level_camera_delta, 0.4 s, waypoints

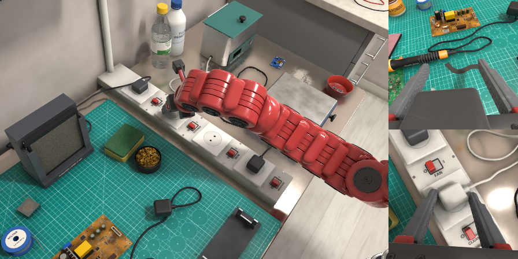R 22 695 624, -16 84 52, 95 0 30, 52. L -5 670 76, -56 58 60, 75 4 66, 80. Camera 750, 8 78 62, 99 -11 0

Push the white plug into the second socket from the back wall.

R498500500499499502514 L500500499500500500500
